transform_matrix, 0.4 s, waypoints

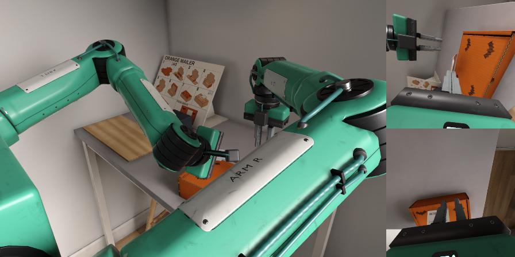R 716 -54 150, 1 0 -100, 16 -99 0, 20. L 576 -21 161, 85 14 -51, -51 -8 -86, 0. Base. Camera 122 -395 525, 62 65 -44, 72 -69 -2
right matrix: 0.987 0.162 0.012 0.716 0.162 -0.987 0.003 -0.054 0.012 -0.001 -1.000 0.150; gripper: 0.020
left matrix: 0.163 -0.508 0.846 0.576 -0.987 -0.085 0.139 -0.021 0.001 -0.857 -0.515 0.161; gripper: 0.000
base: 0.000 0.000 0.000

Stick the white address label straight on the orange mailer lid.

right matrix: 0.987 0.162 0.012 0.715 0.162 -0.987 0.003 -0.053 0.012 -0.001 -1.000 0.149
left matrix: 0.172 -0.508 0.844 0.569 -0.985 -0.089 0.147 -0.024 0.001 -0.857 -0.515 0.141
